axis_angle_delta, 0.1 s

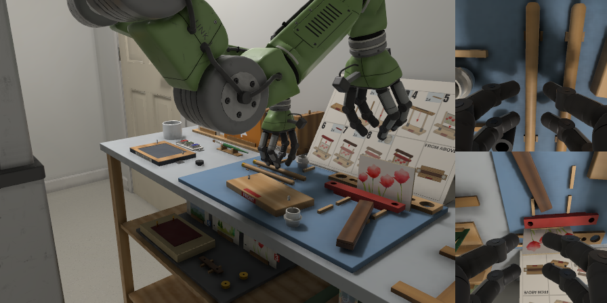R 506 -216 215, 34 -1 -94, 4 100 0, 23, tips 18 -19 147, 18 19 147, -18 19 147, -18 -19 147. L 586 123 45, 0 0 -100, -100 0 0, 23, tips 18 19 147, 18 -20 147, -18 -20 147, -18 19 147. Base. Camera -145 -593 381, 58 76 -29, 79 -62 -2

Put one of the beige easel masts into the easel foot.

right position: 0.0 0.0 0.0; gripper: 2.3; thumb: 0.0 0.0 0.0; index: 0.0 0.0 0.0; middle: 0.0 0.0 0.0; ring: 0.0 0.0 0.0
left position: 0.0 0.0 -1.6; rotation: -0.06 -1.00 -0.04 0.4; gripper: 2.3; thumb: 0.0 0.0 0.0; index: 0.0 0.0 0.0; middle: 0.0 0.0 0.0; ring: 0.0 0.0 0.0
base: 0.0 0.0 0.0
